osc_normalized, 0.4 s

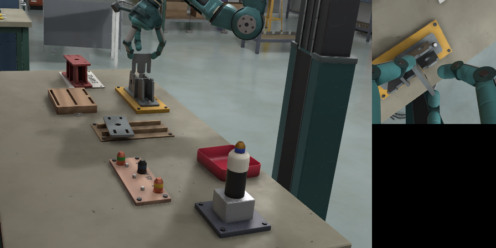R 405 -127 148, 7 -32 -94, -74 -65 16, 46, tips 0 -37 152, 13 7 146, -36 21 152. Base. Camera 538 1389 461, -18 -93 -33, -98 16 8

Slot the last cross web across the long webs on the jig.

[0.025, 0.012, -0.061, -0.015, 0.013, 0.040, 0.58, 0.000, 0.000, 0.000, 0.000, 0.000, 0.000, 0.008, 0.011, -0.001, 0.000, 0.000, 0.000]
